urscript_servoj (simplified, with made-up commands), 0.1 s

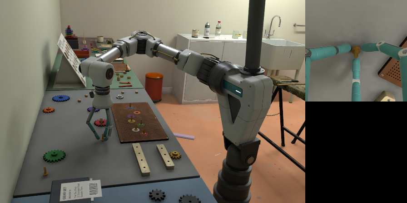R joints 120 56 -119 101 -80 78 48, 532 -259 23, 0 0 -100, -99 13 0, 24, tips 0 -18 200, 16 9 199, -16 9 200. Torso joints 243. Base. Camera 741 794 625, -35 -86 -37, -93 36 6
servoj([2.1009, 0.9848, -2.0774, 1.7664, -1.3990, 1.3619, 0.8367])
rq_move(221)
set_thumb([0.000, -0.018, 0.200])
set_index([0.016, 0.009, 0.199])
set_middle([-0.016, 0.009, 0.200])
set_torso([0.243])
set_base([0.000, 0.000, 0.0000])

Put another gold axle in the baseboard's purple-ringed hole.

servoj([2.0990, 0.9842, -2.0785, 1.7662, -1.3985, 1.3601, 0.8456])
set_index([0.015, 0.009, 0.199])
set_base([0.000, 0.000, 0.0001])
